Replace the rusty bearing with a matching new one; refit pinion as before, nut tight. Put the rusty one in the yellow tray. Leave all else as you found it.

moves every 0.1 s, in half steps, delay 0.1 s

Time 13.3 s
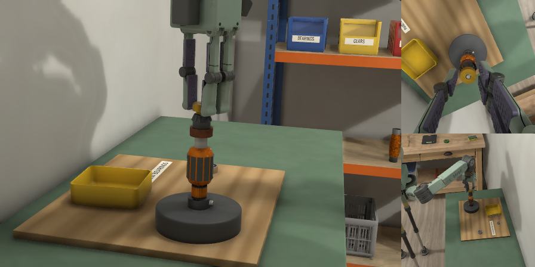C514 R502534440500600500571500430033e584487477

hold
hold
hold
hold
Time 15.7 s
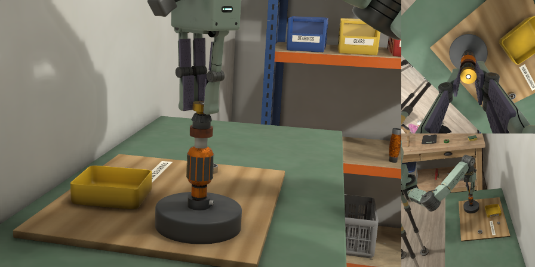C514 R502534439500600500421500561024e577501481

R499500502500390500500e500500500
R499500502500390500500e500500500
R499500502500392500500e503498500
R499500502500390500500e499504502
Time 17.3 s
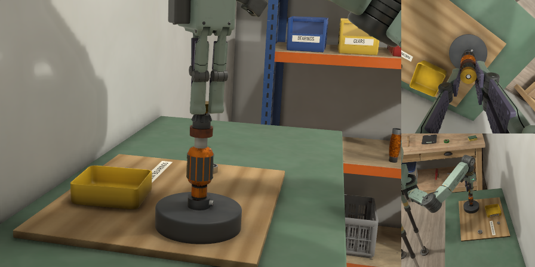C514 R502534440500600500533500406024e576504482

hold
hold
hold
R500500500500506500500
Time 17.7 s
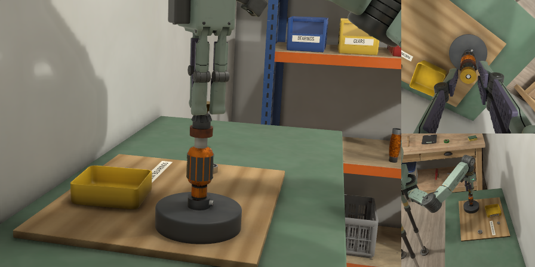C514 R502534440500600500534500406035e576504482

R500500500500524500500
R500500500500548500500
R500500500500576500500e517468493
R500500500500598500500
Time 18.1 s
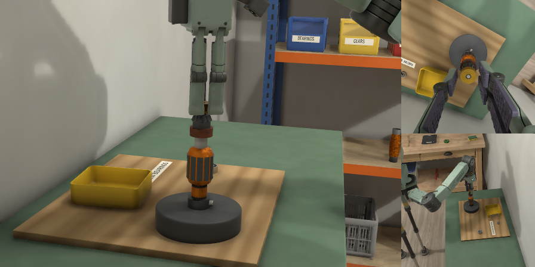C514 R502534440500600500508500400035e578500481

R500498500500608500500
R500498500500612500500
R500500500500612500500e509480492
R500500500500610500500e505492497
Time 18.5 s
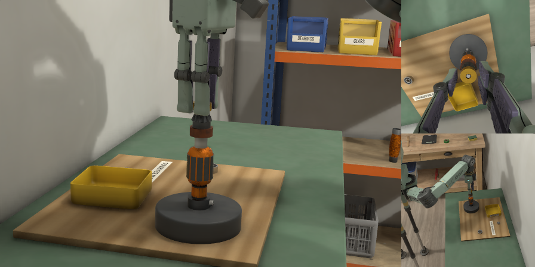C514 R502534440500600501433500426035e581492479

R500500500500608500500e503498500
R500500500500610500500e500504503
R500500500500612500500e502500501
R500500500500612500500e499504502
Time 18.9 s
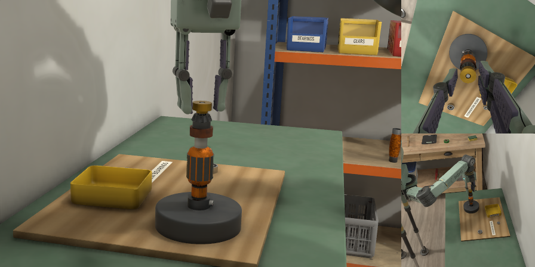C514 R502534440500600500400500498035e581492479

R500500500500612500500e502502501
R500500500500610500500e500502500
R500500500500612500500e499504502
R500500500500610500500e500500500
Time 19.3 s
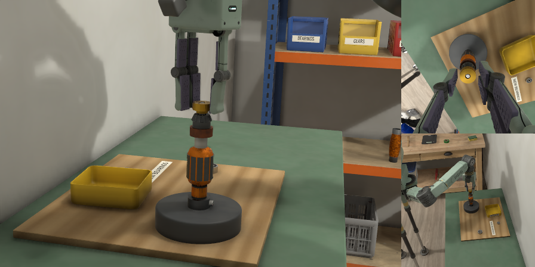C514 R502534440500600500432500573035e581493479

R500500500500612500500e501496498
R500500500500612500500e504494498
R500500500500610500500e499502502
R500500500500612500500e500500500
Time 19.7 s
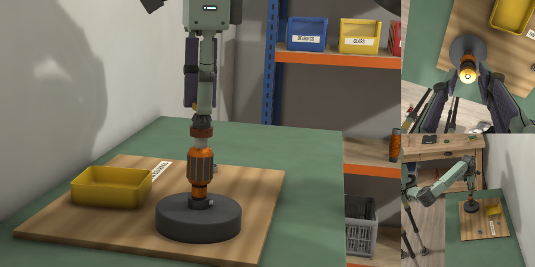C514 R502534440500600500508500600035e581492479

R500500500500612500500e500502500
R500500500500610500500e499504502
R500500500500610500500e500498500
R500500500500608500500e497502500
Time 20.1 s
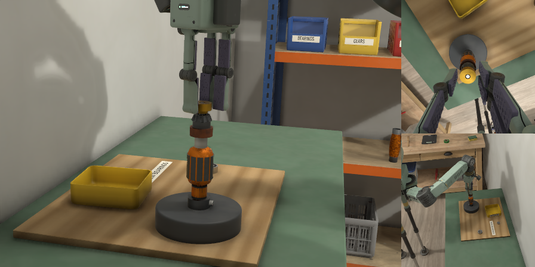C514 R502534440500600500579500561035e581492479

R500500500500612500500e497502500
R500500500498610499500e497502500
R500500500498610499500
R500500500500608500500e507484492
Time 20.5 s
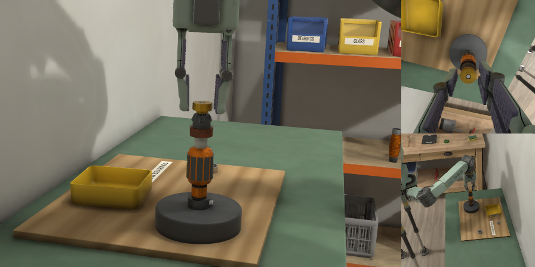C514 R502534440500600499598500483035e582491479

R500500500501590498500e501498498
R500500500500562500500
R500500500500534500500
hold
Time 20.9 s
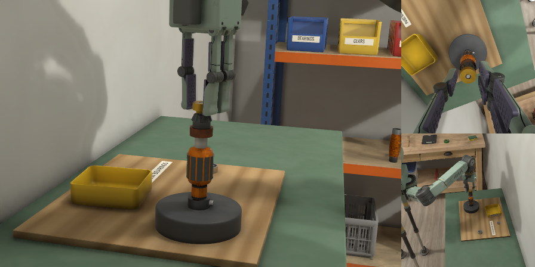C514 R502534440500600500572500431035e583490478

hold
hold
R500500500500500500484
hold
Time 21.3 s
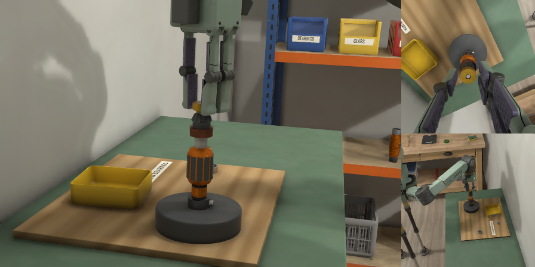C514 R502534440500600500571500429035e583490478

hold
hold
hold
hold
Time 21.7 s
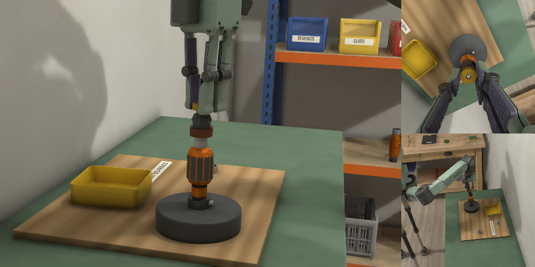C514 R502534440500600500571500429024e583489478

hold
hold
R500500500500488500500
R500500500500464500500
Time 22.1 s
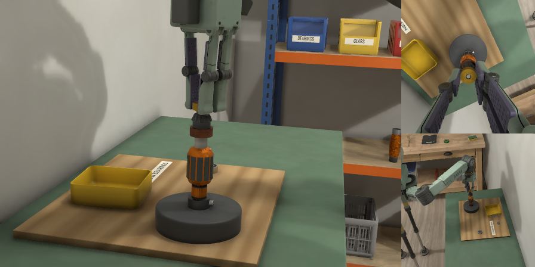C514 R502534440500600500573500432024e582490478

R500500500500436500500e484532513
R500500500500410500500
R500500500500396500500
R500500500500392500500
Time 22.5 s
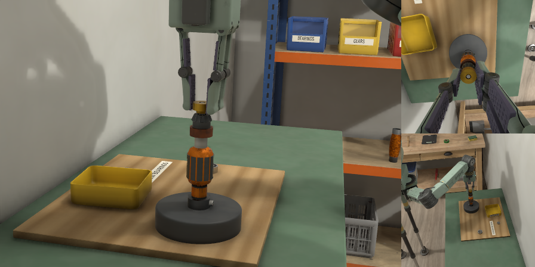C514 R502534440500600500599500487024e579497481

R500500500500388500500e485530508
R500500500500388500500e495514503
R500500500500390500500e503498500
R500500500500390500500e502500501
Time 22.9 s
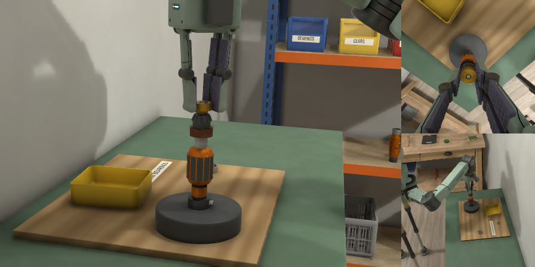C514 R502534439500600500583500556024e577501481

R502500501499388502500e504496501
R502500501499388502500e502504501
R502500501500390500500e501498498
R502500501500388500500e497504500
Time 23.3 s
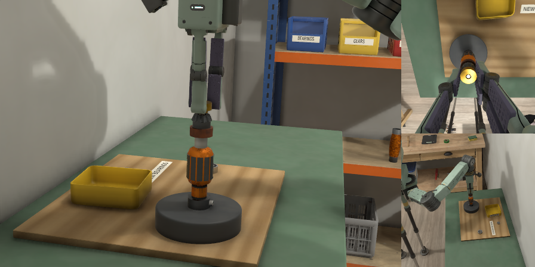C514 R502534439500600500503500600024e577501481

R502500501500388500500e502500501
R500500503500386500500e494506500
R500500503500390500500e500500500
R499500502500390500500e500500500
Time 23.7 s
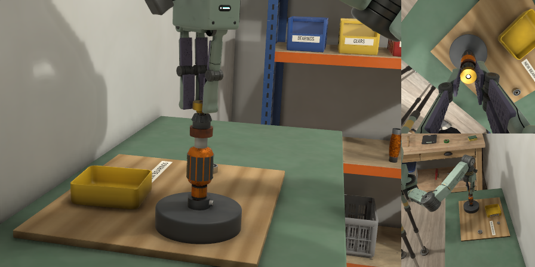C514 R502534439500600500428500569024e577501482

R499500502500390500500e504492498
R499500502500388500500e500500500
R499500502500388500500e503498500
R499500502500388500500e499504502
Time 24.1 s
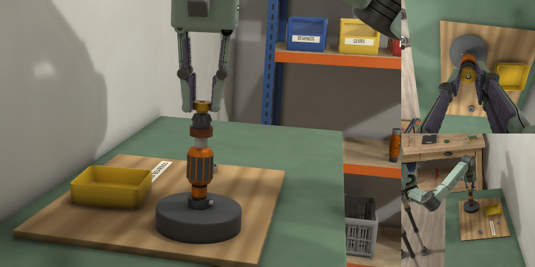C514 R502534439500600500400500493024e577501481

R499500502500390500500e500498500
R499500502500390500500e499504502
R499500502500388500500e501498498
R499500502500388500500e497504500
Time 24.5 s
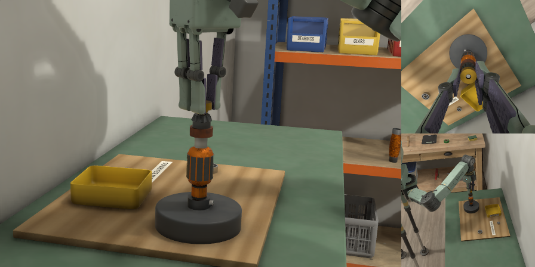C514 R502534440500600500438500422024e577501482

R499500502499388502500e500500500
R498500499500390500500e496506502
R498500499500402500500
R500500500500424500500
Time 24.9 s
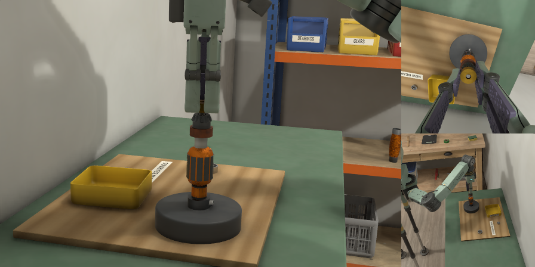C514 R502534440500600500513500401024e576504482

R500500500500452500500
R500500500500478500500
hold
hold
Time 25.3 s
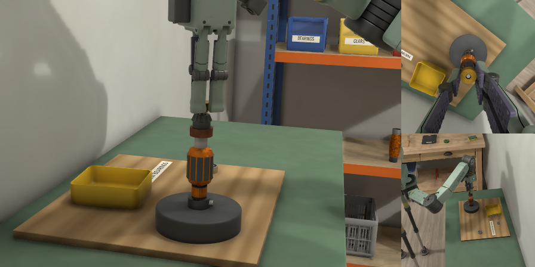C514 R502534440500600500535500406024e574506482

R500500500500500500511
hold
hold
hold
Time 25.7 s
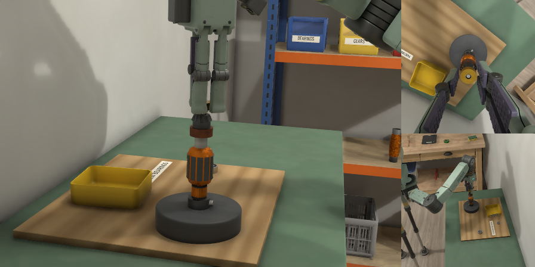C514 R502534440500600500535500406035e574506482

R500500500500504500500
R500500500500524500500
R500500500500548500500
R500500500500578500500e515470495
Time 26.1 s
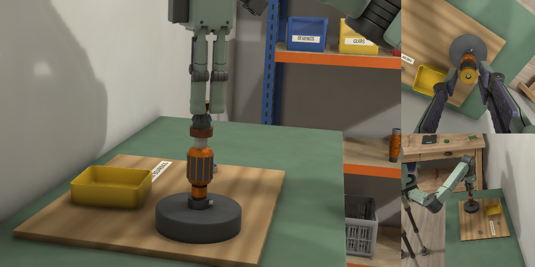C514 R502534440500600501518500402035e575504482

R500500500500600500500
R500500500500608500500
R500498500500610500500e523458488
R500500500499612502500
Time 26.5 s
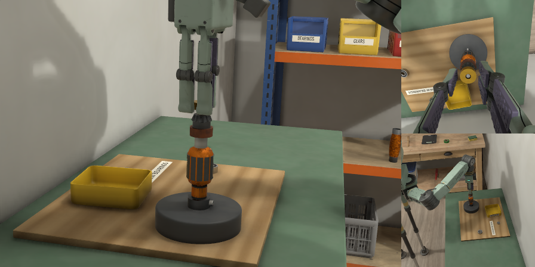C514 R502534440500600500443501418035e579496480

R500500500500612500500e511480494
R500500500500612500500e503492497
R500500500500610500500e502502501
R500500500500612500500e503496500
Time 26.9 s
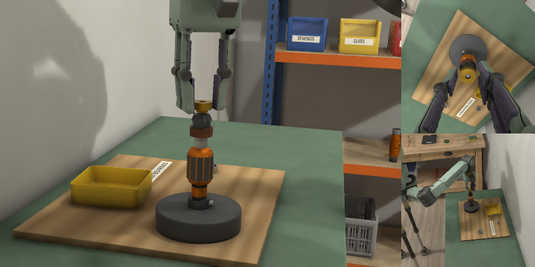C514 R502534440500600500403500477035e581493479

R500500500500610500500e503498500
R500500500500612500500e502502501
R500500500500612500500e502500501
R500500500500612500500e499504502
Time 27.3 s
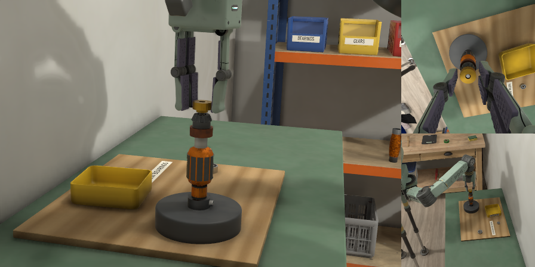C514 R502534440500600500424500565035e581492479

R500500500500610500500e500502500
R500500500500610500500e500502500
R500500500500612500500e499502502
R500500500500612500500e500498500
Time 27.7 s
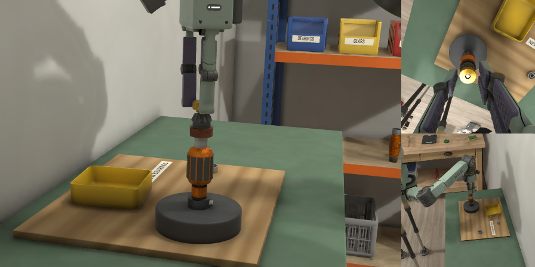C514 R502534440500600500496500600035e581493479

R500500500500612500500e501496498
R500500500500612500500e503494497
R500500500500610500500e499502502
R500500500500610500500e500500500
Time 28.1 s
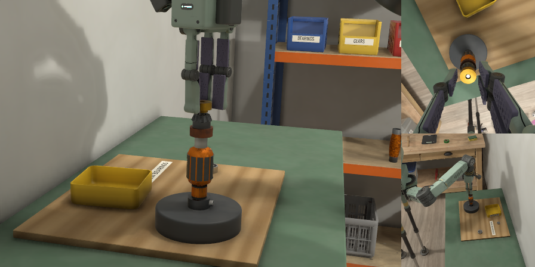C514 R502534440500600500571500570035e581492479

R500500500500612500500e500502500
R500500500500612500500e499504502
R500500500500610500500e500498500
R500500500498610499500e501496498
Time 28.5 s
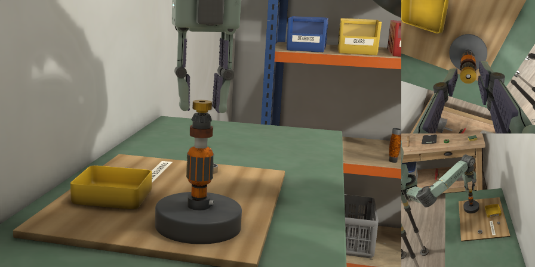C514 R502534440500600500600500494035e581492479

R500500500498608499500e503494497
R500500500500586500500
R500500500500564500500
R500498500500536500500
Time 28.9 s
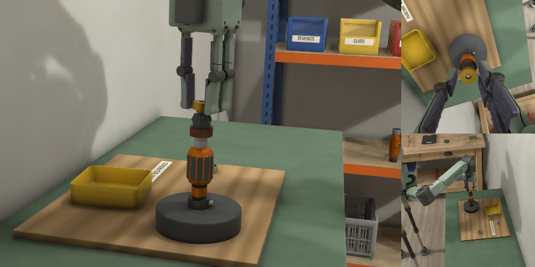C514 R502534440500600500576500435035e583489478

hold
hold
hold
R500500500500500500484
hold
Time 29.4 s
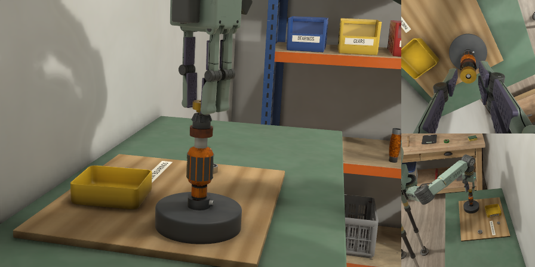C514 R502533440500600500572500430035e583488477

hold
hold
hold
hold
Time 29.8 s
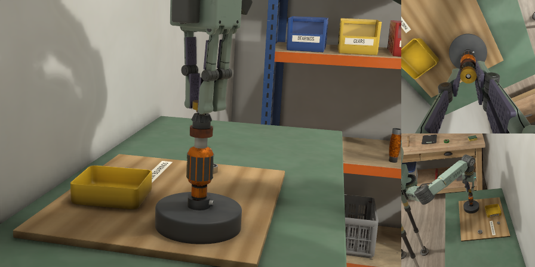C514 R502534440500600500572500430024e583488477

hold
hold
R500500500500486500500
R500500500500464500500e491518508
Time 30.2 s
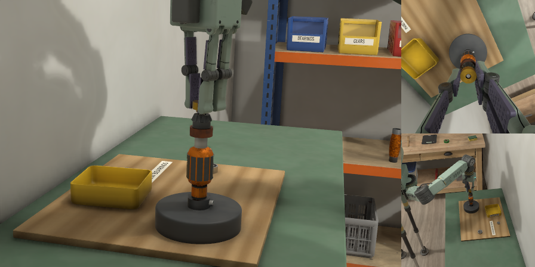C514 R502534440500600500574500433024e583489477

R500500500500438500500
R500500500500412500500
R500500500500396500500
R500500500500390500500e477548514
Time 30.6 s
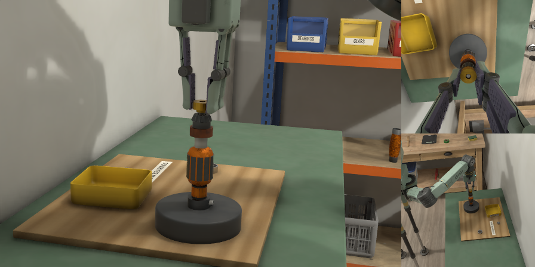C514 R502534440500600500598500479024e581494479

R500500500500392500500
R500500500500390500500e495514503
R502500501499388502500e499504502
R502500501499388502500e504498501
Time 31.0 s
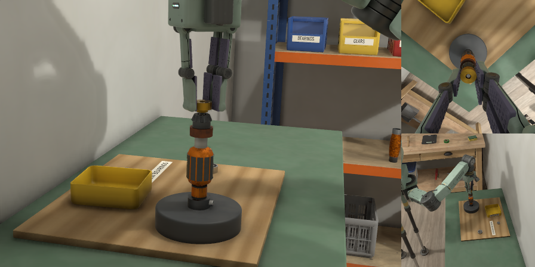C514 R502533439500600500576500565024e577501481

R500500500500390500500e499504502
R500500500499388502500e503498500
R499500502499388502500e506496500
R499500502499390502500e503498500
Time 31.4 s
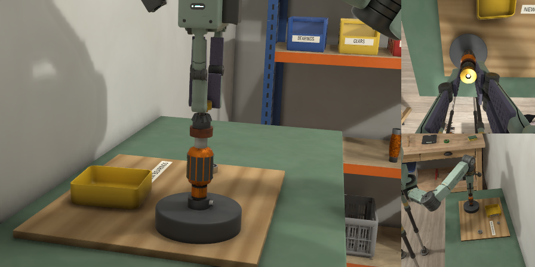C514 R502533439500600500502500600024e577500481

R499500502500390500500e502502501
R499500502499388502500e502502501
R499500502499388502500e499504502
R499500502499390502500e502502501
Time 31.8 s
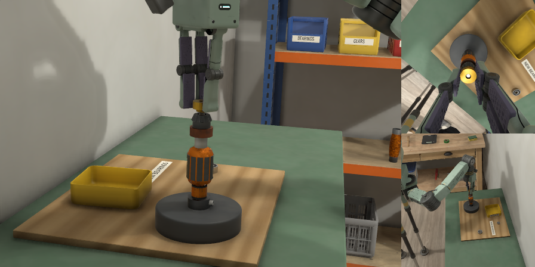C514 R502533439500600500435500576024e577501481

R499500502500392500500e499504502
R499500502500388500500e499504502
R500500500499390502500e500500500
R500500500499388502500e503498500
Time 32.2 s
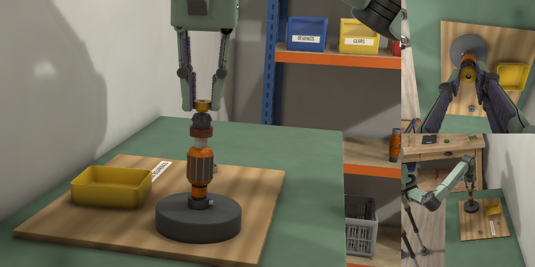C514 R502533440500600500400500494024e577501482

R500500500500388500500e504492498
R500500500500390500500e500500500
R500500500499388502500e504498501
R500500500499388502500e499504502
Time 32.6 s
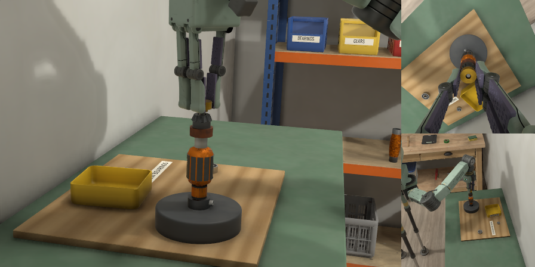C514 R502533440500600500438500422024e577500481

R500500500499390502500e500500500
R500500500500390500500e499506502
R500500500500404500500
R500500500499424502500
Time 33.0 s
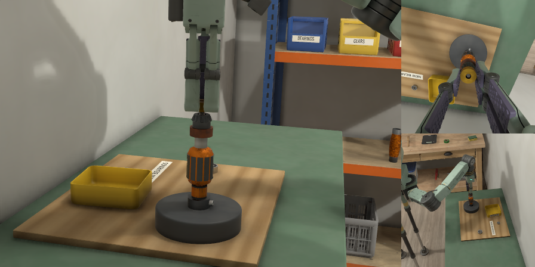C514 R502533440500600500512500401024e576503482

R500500500499450502500
R500500500500480500500
hold
hold
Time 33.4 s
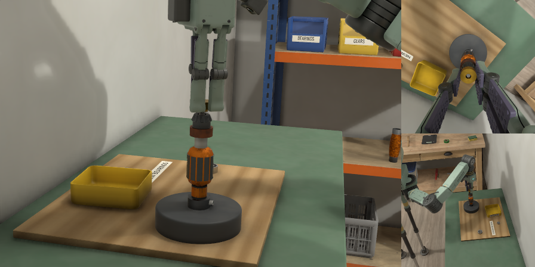C514 R502533440500600500534500406024e575505482

R500500500500500500511
hold
hold
hold
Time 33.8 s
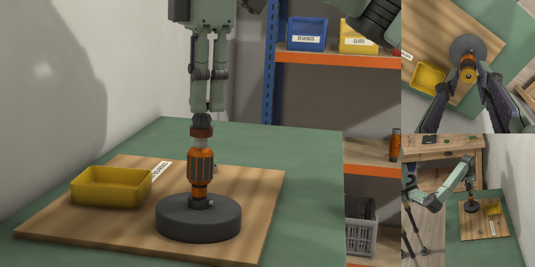C514 R502533440500600500534500406035e575505482

R500500500500512500500
R500500500500534500500
R500500500500562500500e514474496
R500500500500588500500
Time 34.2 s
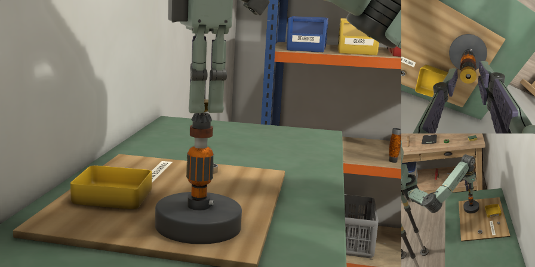C514 R502533440500600500509500400035e576502482

R502500501500606500500
R500500500500610500500
R500500500500612500500e522454484
R500498500500610500500e513472490
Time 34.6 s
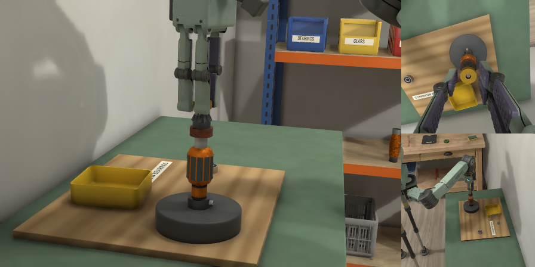C514 R502533440500600500434500425035e581493479

R500498500500610500500e505488497
R500500500498612499500e500504503
R500502500500610500500e500506503
R500500500500610500500e502502501
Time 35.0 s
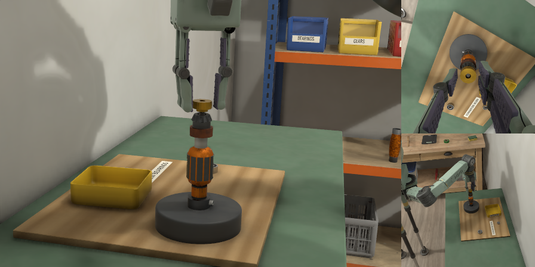C514 R502533440500600500400500497035e581493479

R500500500500610500500e499504502
R500500500500610500500e501496498
R500500500500610500500e501498498
R500500500500612500500e503494497
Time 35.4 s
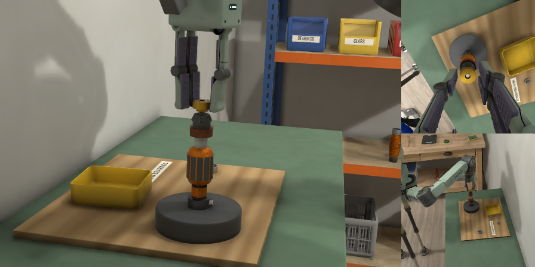C514 R502533440500600500424500565035e581492479

R500500500500598500500e499504502
R500500500500576500500e499504502
R500500500500550500500
hold
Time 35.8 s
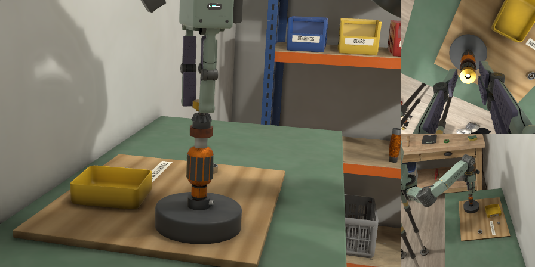C514 R502533440500600500479500598035e581493479

R500500500500504500500
hold
hold
R500500500500500500484
hold
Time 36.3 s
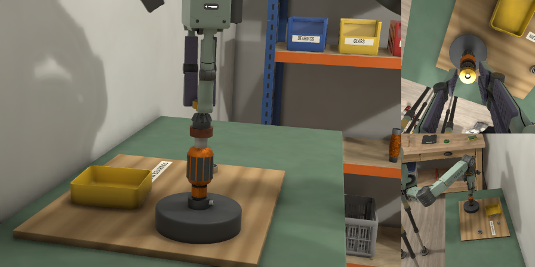C514 R502533440500600500484500599035e582492479

hold
hold
hold
hold
